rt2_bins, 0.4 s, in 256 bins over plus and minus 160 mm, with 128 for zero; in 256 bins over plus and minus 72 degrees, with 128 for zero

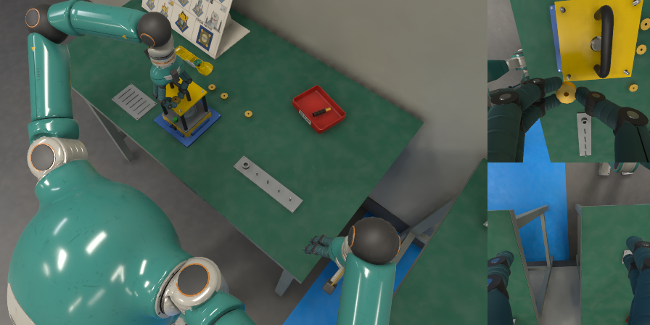R 322 -427 203, 1 1 -100, 0 100 1, 126, tips 0 -75 146, 12 74 147, -12 74 147. L 420 166 196, -1 -1 -100, 99 -15 -1, 14, tips 0 15 144, 12 -15 146, -12 -16 146. Base. Camera 97 -376 968, 33 31 -89, 65 -76 -2

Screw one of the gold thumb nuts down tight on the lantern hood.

0 128 128 128 128 128 128 0 128 128 128 128 128 128 128 128 128 129 128 102 128 128 128 255 128 128 128 128 128 128 128 128 128 128 128 128
